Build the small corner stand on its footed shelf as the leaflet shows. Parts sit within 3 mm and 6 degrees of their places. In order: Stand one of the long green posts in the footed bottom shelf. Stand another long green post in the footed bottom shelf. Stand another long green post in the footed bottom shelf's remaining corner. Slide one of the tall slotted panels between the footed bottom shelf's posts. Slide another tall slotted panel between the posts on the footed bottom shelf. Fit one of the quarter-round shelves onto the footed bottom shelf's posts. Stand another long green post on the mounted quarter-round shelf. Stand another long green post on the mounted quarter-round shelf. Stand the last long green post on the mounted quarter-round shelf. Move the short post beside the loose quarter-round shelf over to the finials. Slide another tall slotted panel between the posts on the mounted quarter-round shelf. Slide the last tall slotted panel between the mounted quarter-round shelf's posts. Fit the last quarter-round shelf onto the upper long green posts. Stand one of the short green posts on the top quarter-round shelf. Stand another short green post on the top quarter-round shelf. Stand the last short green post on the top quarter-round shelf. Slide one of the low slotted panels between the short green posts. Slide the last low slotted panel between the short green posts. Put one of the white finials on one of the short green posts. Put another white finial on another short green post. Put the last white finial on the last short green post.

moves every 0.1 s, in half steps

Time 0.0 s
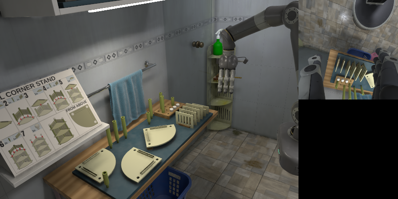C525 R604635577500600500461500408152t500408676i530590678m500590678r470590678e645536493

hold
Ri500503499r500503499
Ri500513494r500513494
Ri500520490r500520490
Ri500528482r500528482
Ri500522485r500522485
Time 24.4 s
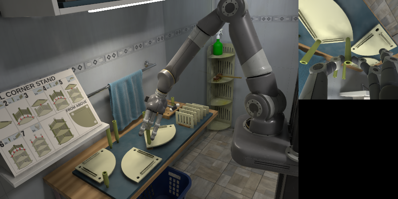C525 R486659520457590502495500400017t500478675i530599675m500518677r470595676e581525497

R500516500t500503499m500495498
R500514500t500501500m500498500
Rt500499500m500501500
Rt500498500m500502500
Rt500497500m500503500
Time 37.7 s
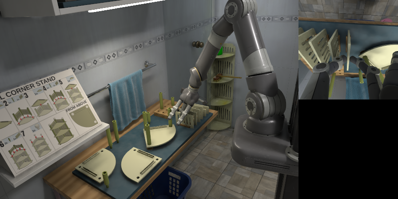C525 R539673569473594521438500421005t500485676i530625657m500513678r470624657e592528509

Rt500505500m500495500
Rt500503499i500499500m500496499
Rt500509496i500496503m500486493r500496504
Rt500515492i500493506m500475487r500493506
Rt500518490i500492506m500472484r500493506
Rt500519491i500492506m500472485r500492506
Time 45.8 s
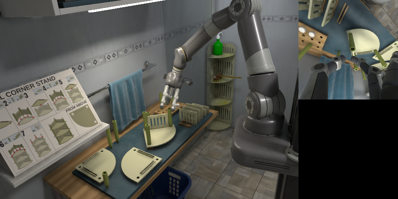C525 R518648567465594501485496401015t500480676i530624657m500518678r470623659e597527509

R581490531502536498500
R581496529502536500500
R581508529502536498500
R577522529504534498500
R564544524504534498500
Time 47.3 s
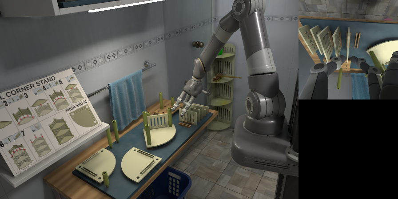C525 R545665577473594521439500421015t500480676i530624657m500518678r470623659e600526507

R500540500
R498544502
R500534500
R500518498
R500506498
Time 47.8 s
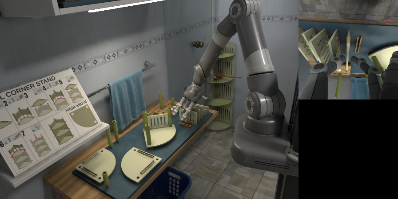C525 R545673577473594521439500421015t500480676i530624657m500518678r470623659e598530514

hold
R500500500t500504500m500496500r500502498
Rm500495500
Rt500504500m500495500
Rt500505500m500495500
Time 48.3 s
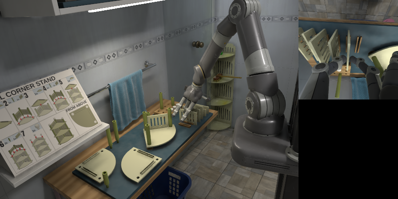C525 R545674577473594521439500421006t500484676i530624657m500513678r470622660e598530514

Rm500495500
Rt500504500m500495500
Rt500503499m500494498
Rt500510496i500497503m500484492r500499500
Rt500516492i500493506m500474486r500495504
Rt500518491i500491508m500473485r500493506
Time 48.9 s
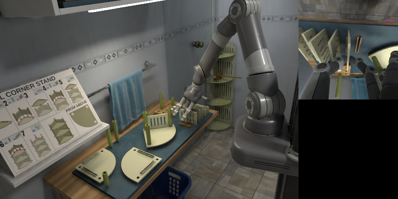C525 R545674577473594521439500421000t500487675i530620661m500510678r470616664e598530514

R500498500t500519491i500492506m500472485r500494505
R500488500i500492506r500495503
R500476500t500518492i500493505r500495503
R502470500
R502470500
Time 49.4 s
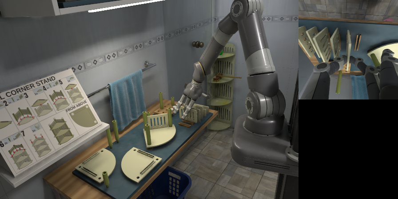C525 R545669577473594521439500421000t500487675i530607671m500510678r470603673e599528511

R500482500
hold
hold
hold
R502480474500506500500
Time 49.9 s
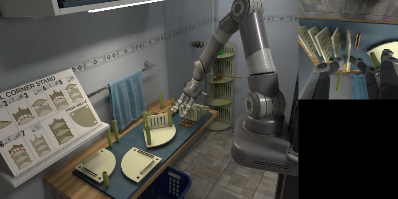C525 R545667577473594521438500422000t500487675i530606672m500510678r470603674e599527509

R505464447498514500500
R505460425498524502500
R506468415498534502500i500502499r500505497
R506472411498536500500
R502474411498534500500
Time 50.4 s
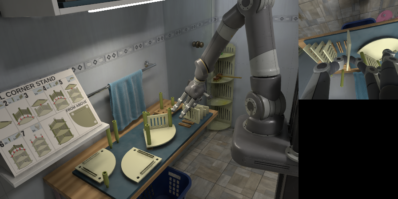C525 R547657555478594527419498441000t500487675i530607671m500510678r470606672e598518485

R493476422496532502500
R482478433496530502500
R471478440498528500500
R456476452498528500500
R444476463498530502500
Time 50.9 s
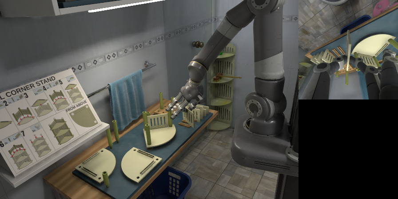C525 R539651539484594531406496466000t500487675i530608670m500510678r470607671e600516469

R427478474498532502500
R412478484498532502500
R401478493498522502500
R396480503498510502500
R394486507
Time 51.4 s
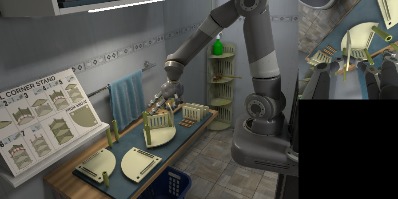C525 R514645537490594533401494485000t500487675i530608670m500510678r470607671e591518477

R392494510
R396512509500500502500
R406536508
R430558506
R460570504
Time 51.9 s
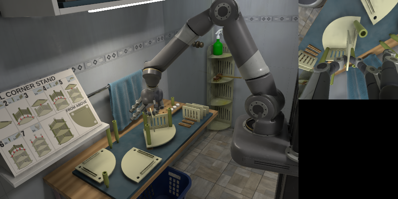C525 R490654539490594532401494486000t500487675i530608670m500510678r470607671e572526491

R484556501
R496528500
R502508500
hold
hold
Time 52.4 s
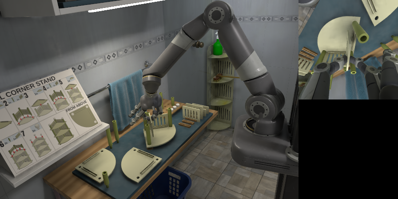C525 R489660539489594533401493486000t500487675i530608670m500510678r470607671e567529494

R500500500
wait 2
R490500499
R478500496
R474500496
R476500496
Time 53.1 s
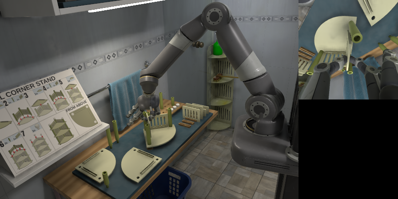C525 R485660538489594533401493485000t500487675i530608670m500510678r470607671e564530494

R484504497
R490508499
R496516500
R498520500
R500522500
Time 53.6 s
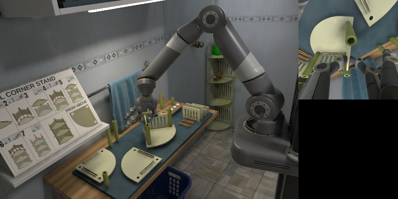C525 R482662538489594533401494485000t500487675i530608670m500510678r470607671e561533495

R502520500
R502516500
R500512500
hold
R500502500
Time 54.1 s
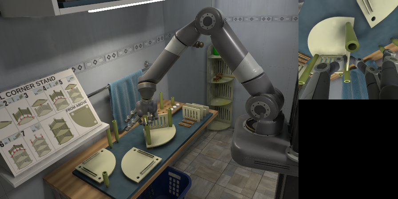C525 R482667538489594533401493485000t500487675i530608670m500510678r470607671e559534496

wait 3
Rt500509496m500485493
Rt500501500m500499500
Rt500498500m500501500
Rt500497500m500502500
R500502500t500496499m500503499
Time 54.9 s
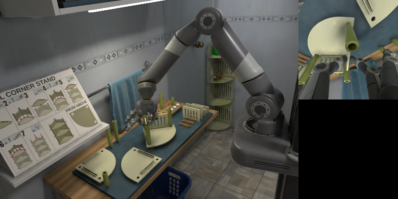C525 R482667538489594533401493485004t500485676i530608670m500512678r470607671e559534496

Rt500494500i500505497m500506500r500505497
Ri500509494r500511492
Rt500497501i500507495
Ri500506495m500501500r500507495
Ri500508494r500505495
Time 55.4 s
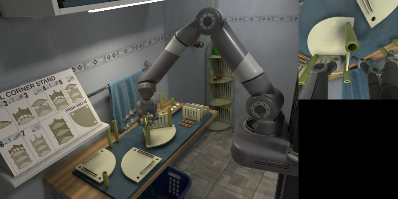C525 R482667538489594533401493485015t500480676i530616665m500518678r470617664e559534496

Ri500508493r500506495
Ri500510492r500507493
Ri500505496
R500492500i500504496r500502498
R500478500r500505496
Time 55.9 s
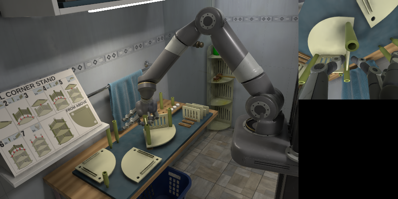C525 R482666538489594533401493485015t500480676i530624658m500518678r470621661e559534496

R500468500r500505496
R500468498
R500478500
R502490502
hold
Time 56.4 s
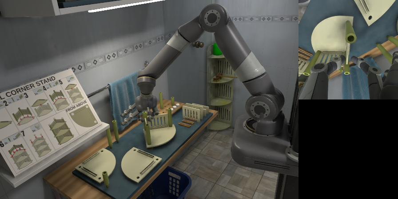C525 R482660538489594533401493485015t500480676i530625657m500518678r470624658e563531494

R500500500
hold
Rt500496501i500498502m500504501r500500499
Rt500479506i500490508m500521505r500493505
Rt500458507i500478515m500541507r500480513
Rt500440501i500473517m500550503r500480513
Rt500447496i500475514m500544497r500477512
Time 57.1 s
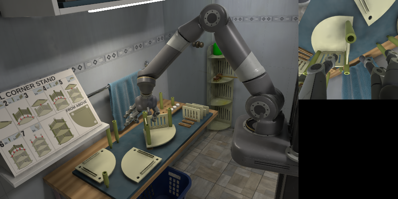C525 R482660538489594533401493485086t500445683i530606670m500554685r470605671e563531495

Rt500462493m500532494
Rt500481494m500522494
Rt500491496m500513496
hold
R501492488500496498500t500506499i500491500m500493499r500491500
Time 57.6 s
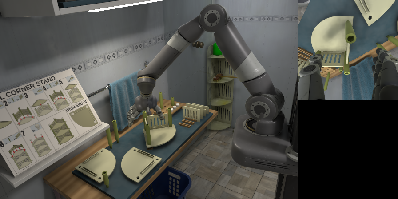C525 R482660538489594533401493485152t500410677i530591678m500589679r470591678e563531495

R501480466498486496500t500511500i500488500m500488500r500487500
R502474452498476496500t500511500i500489500m500489500
R504480451497470494500t500509499i500489499m500489499r500490499
R502488454497466492500t500507500i500489500m500489500r500489500
R502492458497464490500t500506500i500489500m500489500r500488500
